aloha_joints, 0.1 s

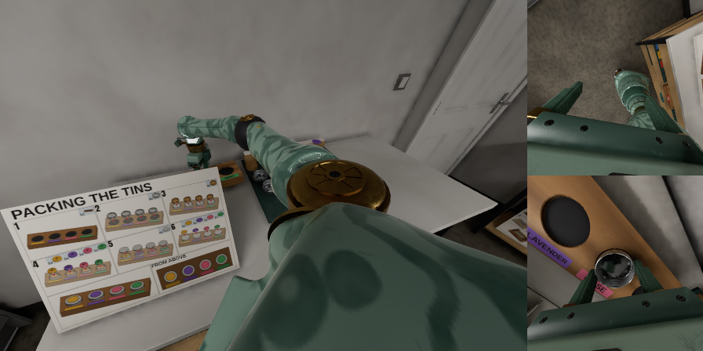R joints 86 53 -94 43 122 -92 2, 537 -554 60, 1 0 -100, 25 -97 0, 65. L joints 164 59 -138 119 158 -109 81, 360 309 329, 0 0 -100, 0 -100 0, 110. Torso joints 366. Base. Head -70 39. Camera 86 -80 533, 27 -73 -63, -94 -34 0
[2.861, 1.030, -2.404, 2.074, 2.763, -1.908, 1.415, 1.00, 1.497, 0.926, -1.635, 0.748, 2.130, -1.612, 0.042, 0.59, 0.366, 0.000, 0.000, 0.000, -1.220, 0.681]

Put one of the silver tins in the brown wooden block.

[2.861, 1.030, -2.404, 2.074, 2.763, -1.909, 1.415, 1.00, 1.498, 0.929, -1.635, 0.752, 2.130, -1.613, 0.043, 0.69, 0.365, 0.000, 0.000, 0.000, -1.218, 0.681]
